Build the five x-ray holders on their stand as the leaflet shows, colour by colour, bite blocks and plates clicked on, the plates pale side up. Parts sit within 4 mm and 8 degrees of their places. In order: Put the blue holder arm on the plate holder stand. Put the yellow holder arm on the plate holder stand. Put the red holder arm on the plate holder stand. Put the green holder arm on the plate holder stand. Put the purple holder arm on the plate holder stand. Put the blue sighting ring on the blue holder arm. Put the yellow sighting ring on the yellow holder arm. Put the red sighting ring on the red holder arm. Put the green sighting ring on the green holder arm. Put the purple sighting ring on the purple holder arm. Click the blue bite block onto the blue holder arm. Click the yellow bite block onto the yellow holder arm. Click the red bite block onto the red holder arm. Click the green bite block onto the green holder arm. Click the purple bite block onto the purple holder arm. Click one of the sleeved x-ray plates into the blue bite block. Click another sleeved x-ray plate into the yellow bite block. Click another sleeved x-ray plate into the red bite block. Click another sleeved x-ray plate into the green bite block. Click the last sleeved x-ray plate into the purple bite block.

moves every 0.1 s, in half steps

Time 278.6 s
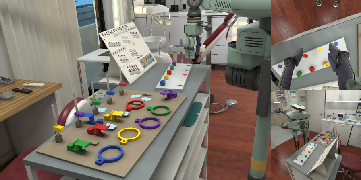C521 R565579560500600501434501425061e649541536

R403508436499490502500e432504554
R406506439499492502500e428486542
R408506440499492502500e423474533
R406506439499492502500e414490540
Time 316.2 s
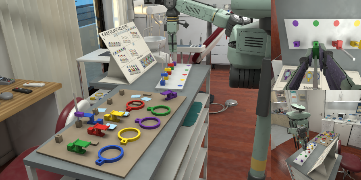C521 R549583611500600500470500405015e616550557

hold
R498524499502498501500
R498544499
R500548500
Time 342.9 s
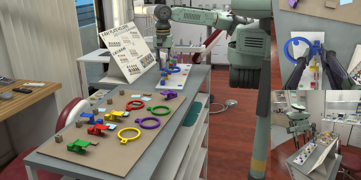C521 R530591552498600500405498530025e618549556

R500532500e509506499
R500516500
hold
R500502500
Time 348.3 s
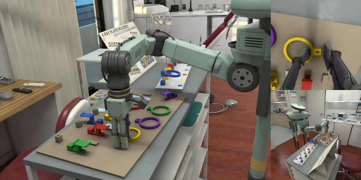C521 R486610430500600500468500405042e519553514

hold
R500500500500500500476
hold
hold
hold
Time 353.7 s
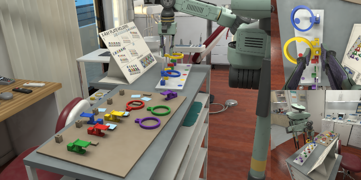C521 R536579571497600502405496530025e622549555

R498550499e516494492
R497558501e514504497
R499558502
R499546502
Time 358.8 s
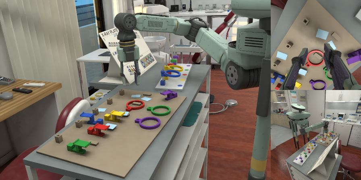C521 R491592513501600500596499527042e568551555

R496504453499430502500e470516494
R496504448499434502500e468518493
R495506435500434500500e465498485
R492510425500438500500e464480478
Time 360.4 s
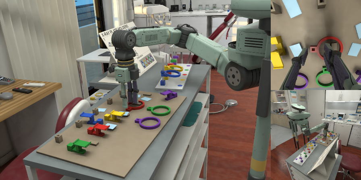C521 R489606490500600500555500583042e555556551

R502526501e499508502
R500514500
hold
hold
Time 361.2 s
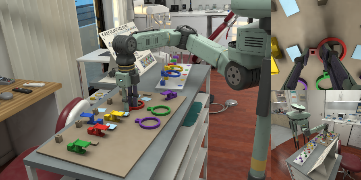C521 R489610490500600500555500583033e555557552

hold
hold
R500500500500500500492
hold
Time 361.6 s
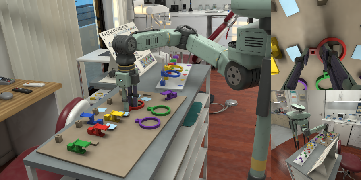C521 R489610490500600500555500583032e555558552

hold
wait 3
R501470503
R501442509
R504422528500504500500e519464497
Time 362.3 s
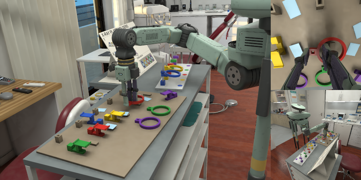C521 R489602491500600500555501583032e555555552

R506420548501510498500e532462502
R509426571500518500500e547470511
R511440587500524500500e552480515
R513454599500532500500e557484515
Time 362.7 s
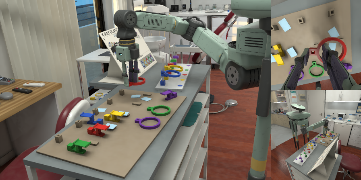C521 R491587507499600499567501575032e564549553

R514464601500536500500e554484512
R515472604501538498500e552488511
R516474602500538500500e548492509
R520476604500538500500e546494508
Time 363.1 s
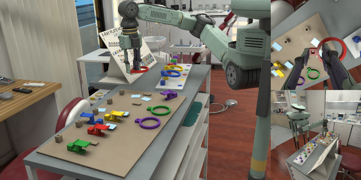C521 R494581529499600499585501553032e575547556

R525476601502538501500e545490506
R533476598502538501500e549486503
R541474595502538501500e551488502
R547474589500536500500e551492502
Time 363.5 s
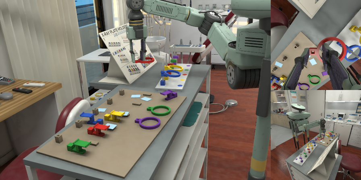C521 R500577547499600499595502531032e586545557

R555474586500538500500e552490500
R563474583500538500500e557490498
R570474577502538501500e561490495
R576474573502538501500e561490493
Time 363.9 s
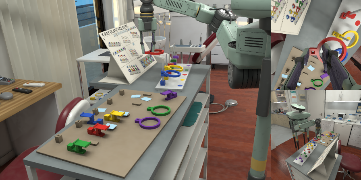C521 R515570567498600500600502500032e598543557

R579476570500538500500e560490490
R581476566500536500500e557490489
R584478570501532498500e556492486
R584484570501524498500e550496488
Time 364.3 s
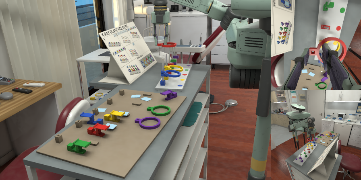C521 R532566581497600500597503476032e610541555

R579494565500516500500e545504491
R562510550500510500500
R541524532
R517520516
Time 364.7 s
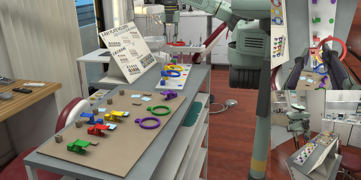C521 R543568591497600500595503470032e618544554

R505510504
R500502500
hold
R500502500
R498518499502500501500
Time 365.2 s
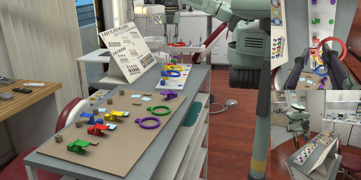C521 R544569591497600500595503470032e619545554

R498534499
R500534500502500501500
R500528500e511508500
R500524500
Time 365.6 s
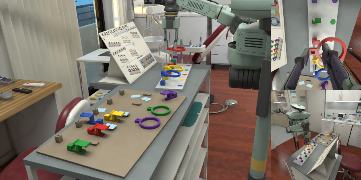C521 R543575591497600502595503470032e621548555

R498526499
R498540499
R500552500e513510499
R499558502e516498494
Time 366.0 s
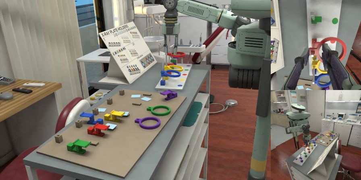C521 R543584591497600502595503470032e623551555

R500554500e515502495
R498546499
R499532502
R500518500
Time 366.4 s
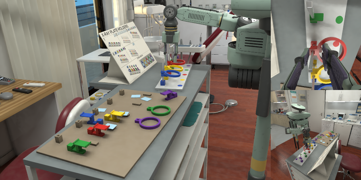C521 R543593591497600501595503470032e625553555

hold
hold
hold
R500502500500500500517
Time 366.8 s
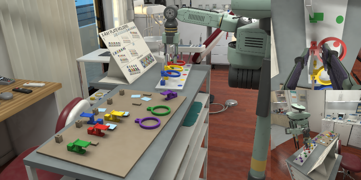C521 R543594591497600502595504470032e626553555

hold
hold
hold
hold
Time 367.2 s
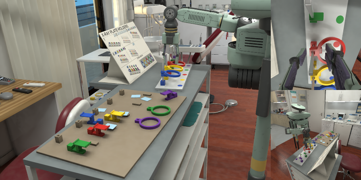C521 R543594591497600502595504470049e626553555

hold
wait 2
R499478497
R498458490
R490452461e495468491
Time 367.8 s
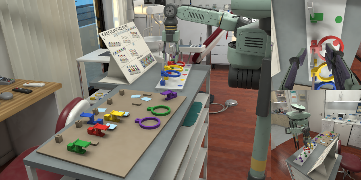C521 R543591591497600502595504470049e625551555

R479462431e498468490
R470472410501502498500e496470490
R469480403498504499500e492476492
R466486399498506499500e487476495
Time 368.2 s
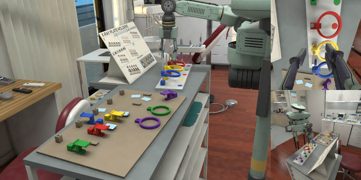C521 R538583573497600502595503469049e625545553

R468486400498506499500e484474496
R466488395498506499500e478472495
R467488397498506499500e474472496
R466488399496504498500
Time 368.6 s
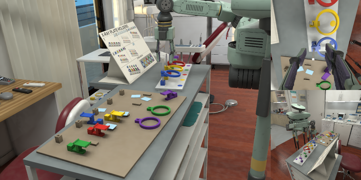C521 R531581552498600502593503464049e620539551

R467486397496504498500e454496511
R467488397498506499500e450496512
R466488399498506499500e441498512
R467486397498506499500e433494509
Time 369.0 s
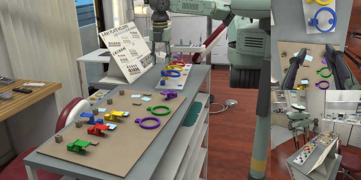C521 R524578530499600502592502461049e610537553

R465488397e422502511
R467488397498504499500e418496505
R468492400496506498500e414502503
R469500403498506499500e411504500
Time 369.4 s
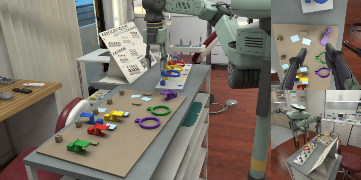C521 R518575508500600501590501457049e592536554

R470514410498504499500
R474532422e424514496
R476548432497502501500e431526499
R481566447
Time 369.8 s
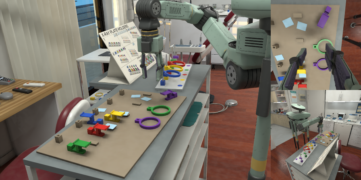C521 R512581491500600501589500455049e576538552

R488574462
R495570481
R498560490
R499536497e500510504
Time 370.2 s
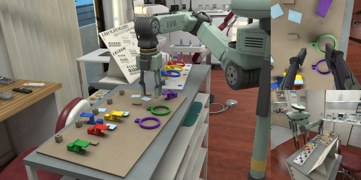C521 R511596486500600500589500455049e570544553

hold
hold
hold
R499520502
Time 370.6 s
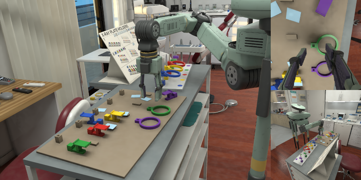C521 R511597486500600500589500455049e570543553

R499540502
R499550502
R500546500
R500534500
